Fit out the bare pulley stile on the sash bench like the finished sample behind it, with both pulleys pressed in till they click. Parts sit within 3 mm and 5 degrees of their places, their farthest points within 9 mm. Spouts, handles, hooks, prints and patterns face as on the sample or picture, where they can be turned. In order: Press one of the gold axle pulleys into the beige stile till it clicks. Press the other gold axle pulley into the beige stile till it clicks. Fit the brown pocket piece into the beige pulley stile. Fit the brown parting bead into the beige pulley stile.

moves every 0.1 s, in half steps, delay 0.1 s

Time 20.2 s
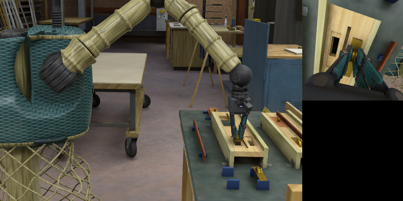C514 R583627640501600500400501503013e505494691

R504526497498500500500
R505526497
R505524497
R505520497
hold
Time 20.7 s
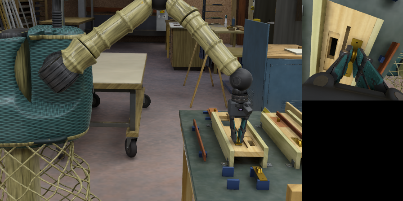C514 R583630640500600500400500503013e507495691

hold
hold
hold
R505510497
R505516497
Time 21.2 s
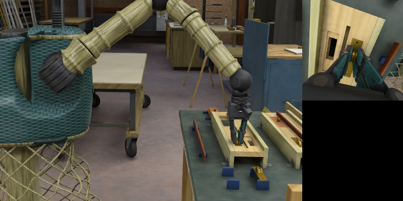C514 R583631640500600500400500503013e507496691

R505524497
R505530497
R505536497
R507540496
hold
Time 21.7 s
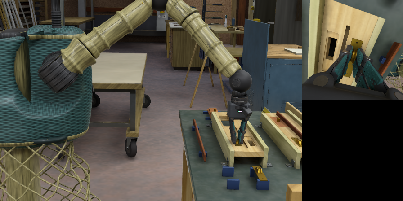C514 R583632641500600500400500503013e508497690

hold
R505530497
R505520497
R505510497
R504502497500500498510
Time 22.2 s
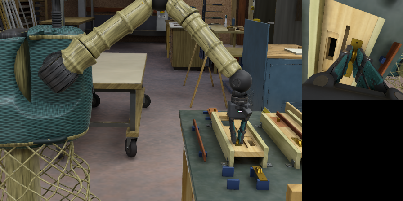C514 R583632641500600500400500503013e507496691

R504500497500500498507
hold
hold
R500500500
R500494500
